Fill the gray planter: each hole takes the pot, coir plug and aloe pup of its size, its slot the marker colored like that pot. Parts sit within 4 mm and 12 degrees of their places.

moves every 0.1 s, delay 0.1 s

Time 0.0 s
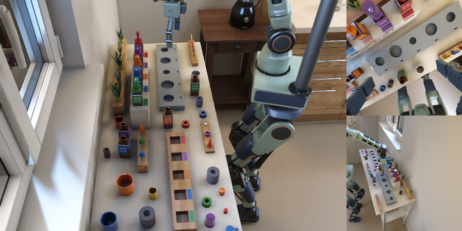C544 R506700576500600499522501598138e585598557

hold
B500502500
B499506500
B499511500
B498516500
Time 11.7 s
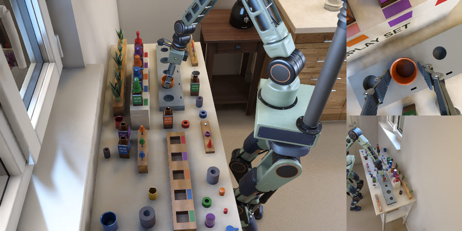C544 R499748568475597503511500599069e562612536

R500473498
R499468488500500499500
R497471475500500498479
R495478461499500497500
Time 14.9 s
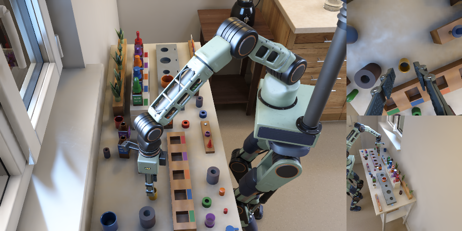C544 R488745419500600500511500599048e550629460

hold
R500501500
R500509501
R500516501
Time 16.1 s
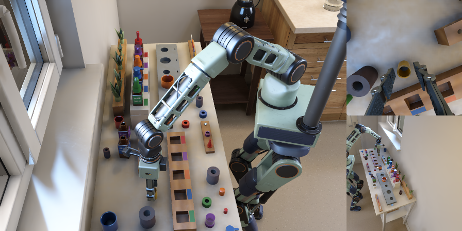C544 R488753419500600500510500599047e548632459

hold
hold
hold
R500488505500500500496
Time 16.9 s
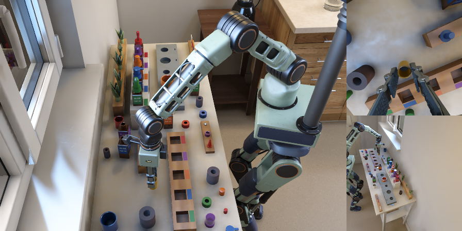C544 R488744425499600500510500599031e550626464

R502482550
R501486552
R501487553
R501488552
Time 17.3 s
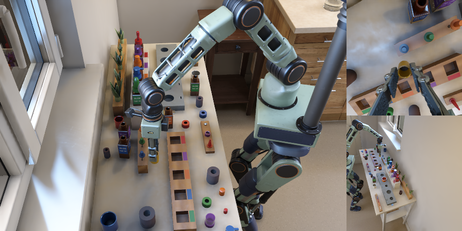C544 R489735450499600499510501599031e554616476

R501489552
R501489553
R501489553
R501490553
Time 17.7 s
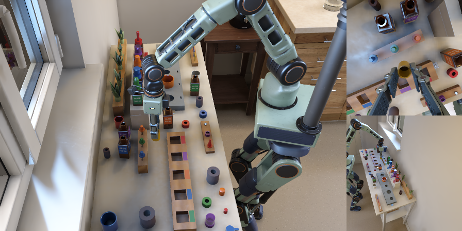C544 R490731472499600499510501600031e558610487

R500491553
R500492552
R500492552
R500494554
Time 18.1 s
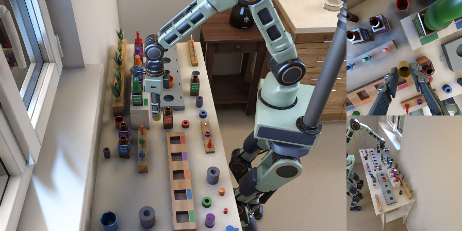C544 R490727495499600499510501600031e561606497

R501496555
R502499554
R502501554
R503503553e495503515
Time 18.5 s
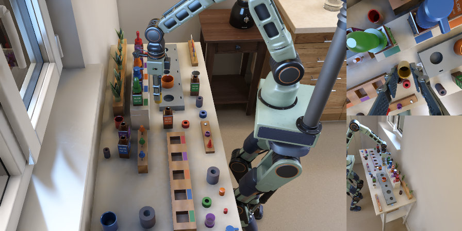C544 R490725519500600500510501600031e561606505

R504503552
R505504553
R505504554
R505504553
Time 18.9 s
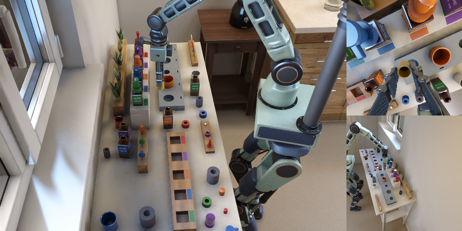C544 R492727542499600499510501599031e559608513

R505505553
R505506552
R505508553
R505510552
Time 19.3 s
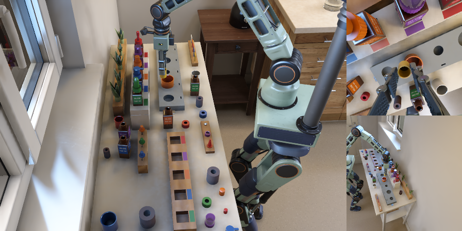C544 R494729565500600500510501600031e556612523

R505513551
R504519547
R504524542
R503524528
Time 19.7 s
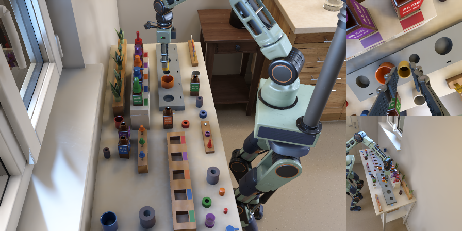C544 R496735584500600499510501599031e552620536

R501521515
R500512505
hold
hold
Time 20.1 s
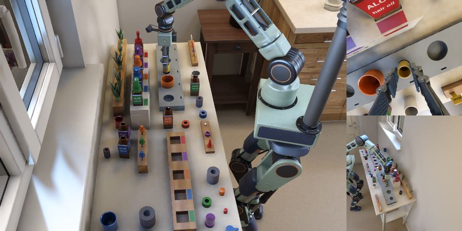C544 R496744593499600500510500599031e549626542

hold
R500500500
hold
R500501500
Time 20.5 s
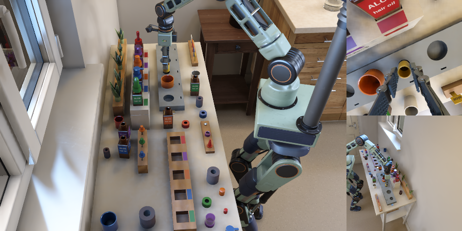C544 R496743593499600500510500599031e549626542

R500503500
R500505500
R500506500
R500506500
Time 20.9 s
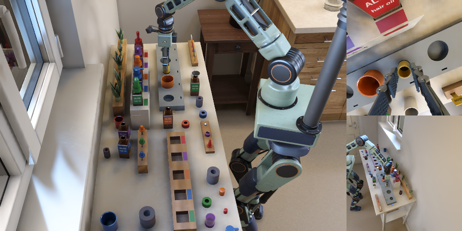C544 R496745593499600500510500599031e549626542

R500506500
R500506500
R500506500
R500506500
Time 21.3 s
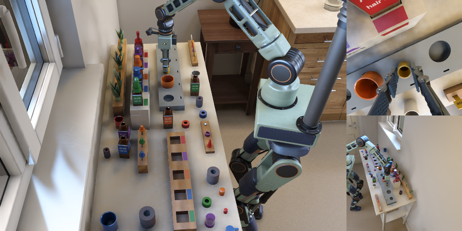C544 R496747593499600500510500599031e548627543

R500505500
R500505500
R500505500500500500510
hold
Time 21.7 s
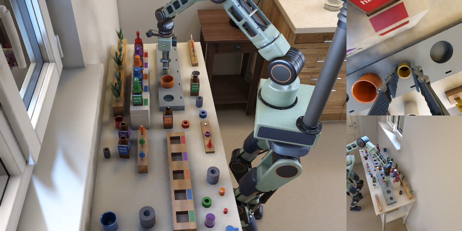C544 R496750593499600500510500599031e548629543

R500501500
hold
hold
hold
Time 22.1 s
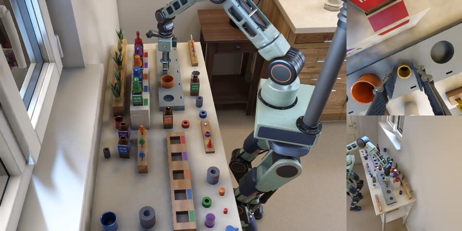C544 R496750593499600500510500599041e547629544

R500486500
R500471499
R498459493
R495455485499499501514
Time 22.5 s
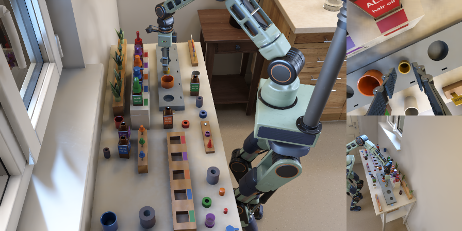C544 R496742592499600500510500599041e549626542

R491454476499498501500
R490456471500498501500
R488459466500497502500
R487462464499497502500
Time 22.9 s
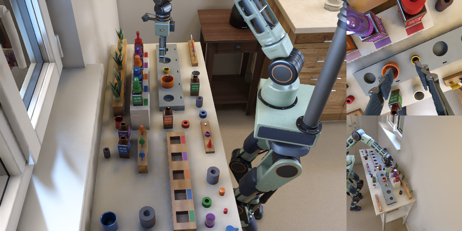C544 R493722581497600500507500600055e555616534

R486463463499497502500
R484465462499497502500
R483468461499497503500
R481471462500496503500
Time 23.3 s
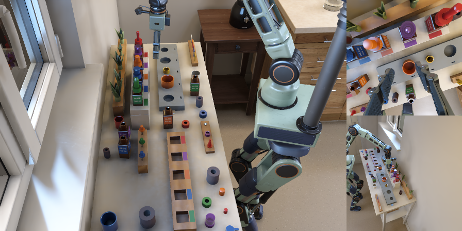C544 R486707565493600499502501600055e561609524

R478476462500496503500
R475481462500497503500
R470487460501497504500
R468493459501497505500
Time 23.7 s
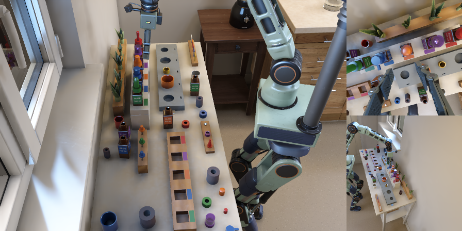C544 R477697548488599499497500600055e563606518

R467499458501497505500
R468504459501497504500
R471510459501497504500
R476516459501497504500
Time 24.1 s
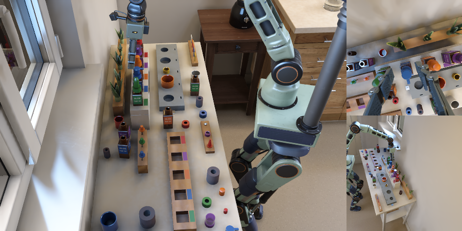C544 R463697530482598501493498600055e559608512

R483523461500498504500e490506484
R488530462500498503500
R492536464
R494541468499501500500
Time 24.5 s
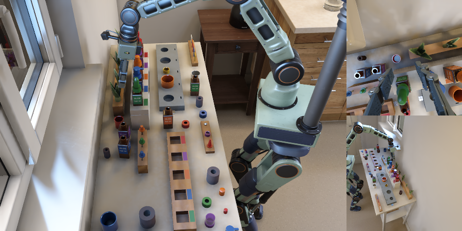C544 R456708513478598501490497599055e554611506

R495542478499503498500
R494542487499504497500
R494539494498506497500
R494535499498507497500
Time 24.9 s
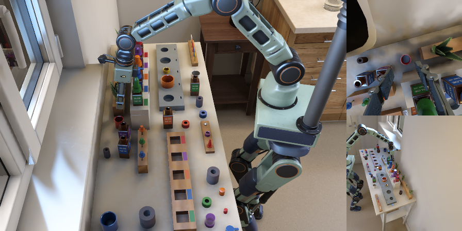C544 R453726504482598501494498600055e545618501

R495531502499507496500
R495531503499508496500
R495527504499508497500
R497521504500506498500
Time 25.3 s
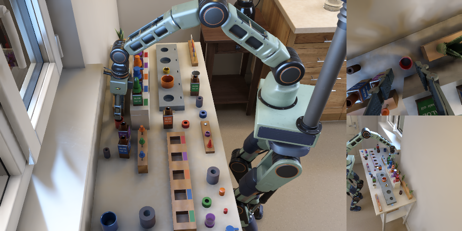C544 R451740505488599500506500600055e536627501

R499511502500503499500
R500504500
hold
R500500500
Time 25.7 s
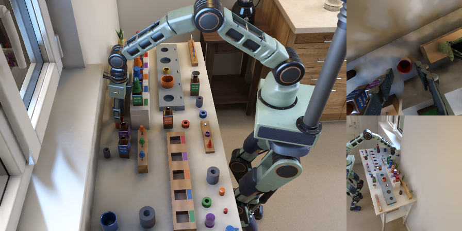C544 R450744506489599501510500599055e533632501

R499501500
R498508500
R498516501
R499519501
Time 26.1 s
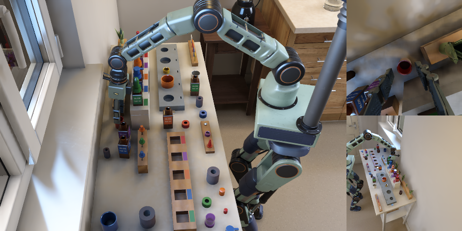C544 R450747506490599501510500599055e533633501

R499516501
R500509500
R500503500
hold
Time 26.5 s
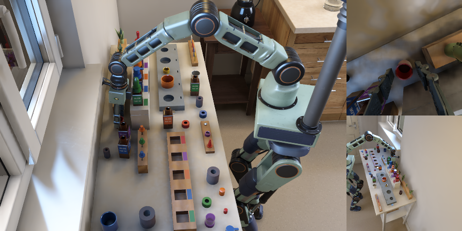C544 R449752506489599501510500599055e530636501

R500500500500500500480
hold
hold
hold
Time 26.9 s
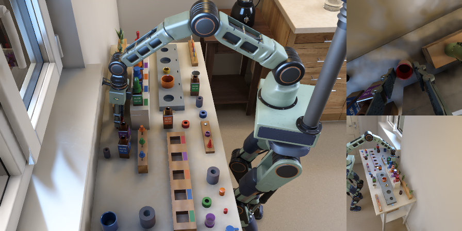C544 R449752506489599501510500599039e530636501

hold
hold
R499488499501498501496
R499475498501495502500
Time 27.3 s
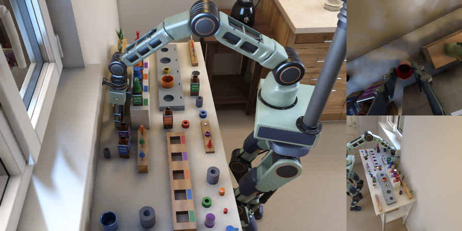C544 R449752506489599501510500599038e530636501

R501467497502493504500
R503467498503491505500
R504467498504492505500
R505467499503493504500
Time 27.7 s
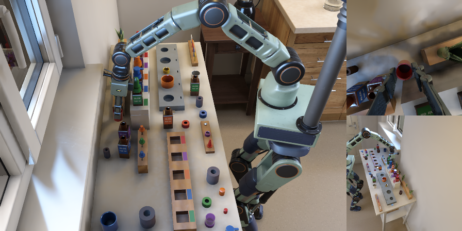C544 R450738505482598503499497600038e537627500

R506466501502495503500
R508464505501496503500
R509458509500497502500
R508455514498498501500
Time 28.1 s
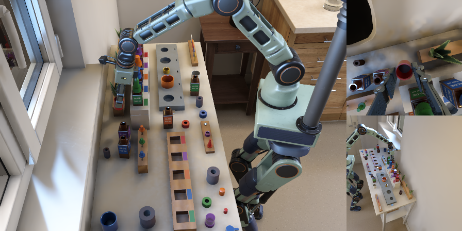C544 R452725506477597504492494600038e546617500

R506455520498500500500
R505456526498502500500
R505458532498503499500
R505463536498503499500
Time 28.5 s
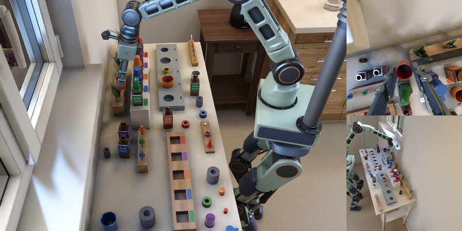C544 R456705514476597502492496600038e555610505

R507469540498503499500
R511474542499504498500
R516481544500504497500
R520488545500504497500
